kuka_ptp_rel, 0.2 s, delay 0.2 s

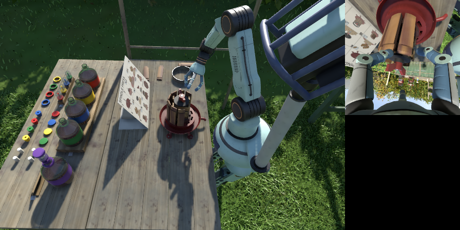R joints 68 25 119 39 63 132, 232 -272 251, 32 49 -81, -69 71 15, 108, tips 0 -31 147, 36 23 148, -98 57 127. Torso joints 300. Base. Camera 337 651 1165, 0 -61 -79, -100 -3 3

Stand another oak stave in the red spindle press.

PTP_REL {A1 -3.23, A2 -2.98, A3 -1.06, A4 -2.99, A5 0.28, A6 -13.31}
GRIP(108.5)
